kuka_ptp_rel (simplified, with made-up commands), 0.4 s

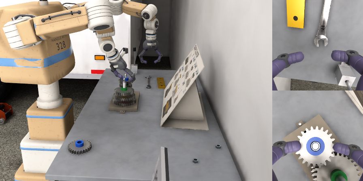R joints 107 4 -111 111 -46 -19 -128, 382 37 107, 33 43 -84, 78 -62 -1, 50, tips 0 -34 130, 0 33 130. L joints 106 31 -121 58 -75 22 129, 494 387 91, 1 0 -100, -98 -21 0, 43, tips 0 30 130, 0 -30 130. Torso joints 485. Base. Camera 497 -1280 562, -5 93 -36, 100 6 1

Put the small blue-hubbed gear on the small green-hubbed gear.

R: PTP_REL {A1 2.13, A2 0.40, A3 1.57, A4 1.02, A5 -1.60, A6 1.70, A7 2.15}
R: GRIP(23.6)
R: SET_thumb({thumb_x 0.0, thumb_y 12.8, thumb_z -1.7})
R: SET_index({index_x 0.0, index_y -21.1, index_z -5.7})
L: GRIP(42.5)
